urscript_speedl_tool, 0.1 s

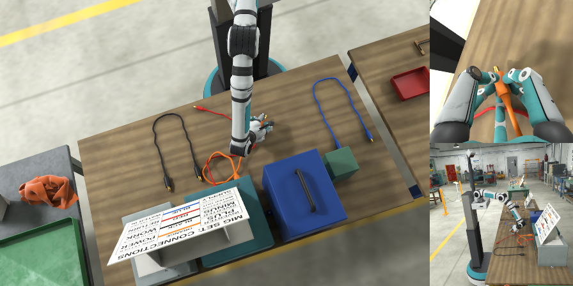R 59 1451 588, 36 67 65, -33 74 -59, 24, tips 0 -20 143, 17 -6 142, 14 15 144, -14 14 144, -16 -6 142. Base. Camera 1490, -9 94 33, 99 10 0

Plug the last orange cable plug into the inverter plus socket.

speedl(in_tool([-0.003, -0.087, -0.079, 0.00, 0.00, 0.00]), a=5)
rq_move(241)
set_thumb([0.000, 0.000, 0.000])
set_index([0.000, 0.000, 0.000])
set_middle([0.000, 0.000, 0.000])
set_ring([0.000, 0.000, 0.000])
set_little([0.000, 0.000, 0.000])
set_base([0.000, 0.000, 0.00])
